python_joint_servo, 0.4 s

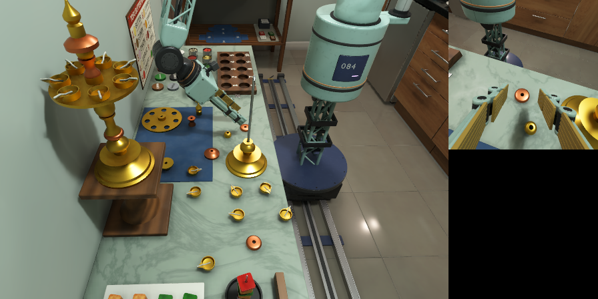R joints 63 62 97 12 62 6, 350 -490 87, -14 66 -74, 98 21 0, 68. Torso joints 274. Camera 1197 -564 726, -71 2 -70, 3 100 1
arm.servo_j([1.096, 1.089, 1.699, 0.205, 1.083, 0.102])
arm.gripper.move(0.068)
torso.move(0.274)

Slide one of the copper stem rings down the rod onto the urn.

arm.servo_j([1.095, 1.095, 1.701, 0.207, 1.075, 0.100])
